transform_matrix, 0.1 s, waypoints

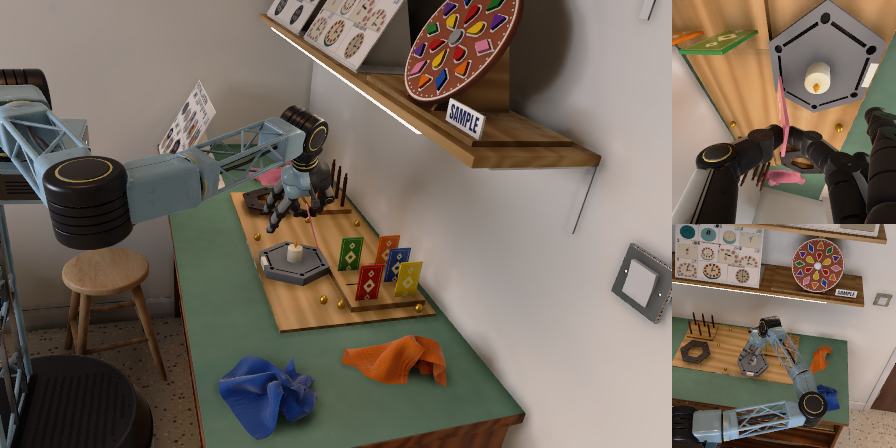R 703 -101 161, 23 41 -88, -97 9 -21, 0, tips 0 -11 175, 30 100 175, 0 9 177, -30 100 175. Base. Camera 356 -1284 748, 30 84 -45, 95 -28 12
matrix: 0.011 -0.973 0.230 0.703 -0.909 0.086 0.408 -0.101 -0.417 -0.214 -0.883 0.161; gripper: 0.000; thumb: 0.000 -0.011 0.175; index: 0.030 0.100 0.175; middle: 0.000 0.009 0.177; ring: -0.030 0.100 0.175
base: 0.000 0.000 0.000

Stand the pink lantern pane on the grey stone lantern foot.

matrix: 0.403 -0.914 0.037 0.705 -0.867 -0.369 0.335 -0.062 -0.292 -0.167 -0.942 0.145; thumb: 0.000 0.021 0.155; index: 0.030 0.099 0.175; middle: 0.000 -0.040 0.141; ring: -0.030 0.099 0.175
base: 0.000 0.000 0.001
